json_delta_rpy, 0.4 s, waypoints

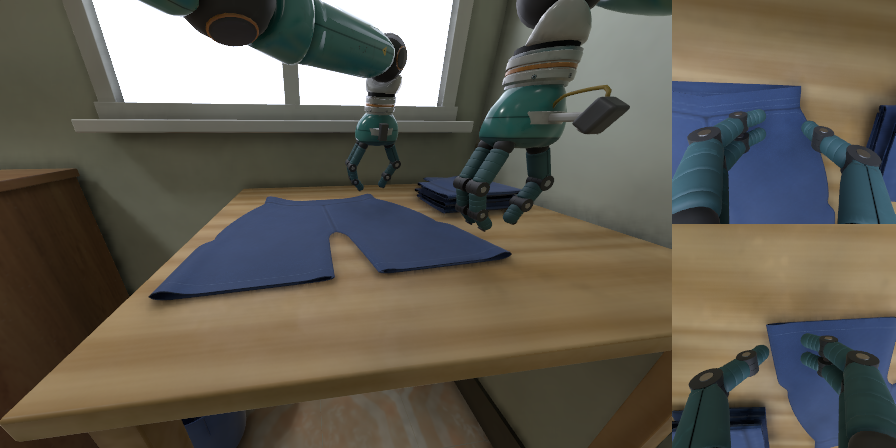R 507 -125 831, 0 0 -100, -41 91 0, 34, tips 0 -25 144, 12 26 146, -12 26 146. L 715 59 823, 16 7 -98, 40 -92 0, 39, tips 0 28 145, 12 -28 146, -12 -28 146. Base. Head 13 23. Camera 185 21 935, 90 21 -38, 23 -97 0

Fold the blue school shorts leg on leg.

{"right": {"position": {"x": -0.1, "y": -0.1, "z": -4.1}, "rotation": {"roll": 0.0, "pitch": -0.1, "yaw": 0.0}, "grip": 0.32, "thumb": {"thumb_x": 0.0, "thumb_y": -4.2, "thumb_z": 0.4}, "index": {"index_x": 0.0, "index_y": 1.2, "index_z": 0.2}, "middle": {"middle_x": 0.0, "middle_y": 1.2, "middle_z": 0.2}}, "left": {"position": {"x": -0.5, "y": -0.4, "z": -4.1}, "rotation": {"roll": 0.0, "pitch": 0.0, "yaw": 0.1}, "grip": 0.32, "thumb": {"thumb_x": 0.0, "thumb_y": 0.5, "thumb_z": 0.1}, "index": {"index_x": 0.0, "index_y": -0.6, "index_z": 0.1}, "middle": {"middle_x": 0.0, "middle_y": -0.6, "middle_z": 0.1}}}
